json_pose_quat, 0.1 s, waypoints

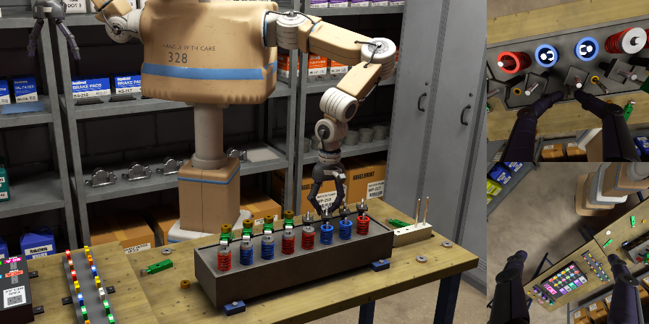R 312 -355 1362, 0 0 -100, 0 100 0, 126, tips 0 -74 146, 0 74 147. L 291 437 960, 0 0 -100, 54 -84 0, 15, tips 0 18 146, 0 -14 146. Base. Camera 1574 528 1582, -91 -23 -35, -25 97 0
{"right": {"position": [0.312, -0.355, 1.362], "rotation": [0.001, 0.000, -1.000, 0.000], "gripper": 0.126, "thumb": [0.000, -0.074, 0.146], "index": [0.000, 0.074, 0.147]}, "left": {"position": [0.291, 0.437, 0.960], "rotation": [0.000, 0.959, 0.284, 0.001], "gripper": 0.015, "thumb": [0.000, 0.018, 0.146], "index": [0.000, -0.014, 0.146]}, "base": [0.000, 0.000, 0.000]}

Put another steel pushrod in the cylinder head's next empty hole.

{"right": {"position": [0.311, -0.354, 1.363]}, "left": {"position": [0.290, 0.438, 0.961], "rotation": [0.000, 0.958, 0.287, -0.004], "gripper": 0.019, "index": [0.000, -0.019, 0.147]}, "base": [0.000, 0.000, -0.001]}
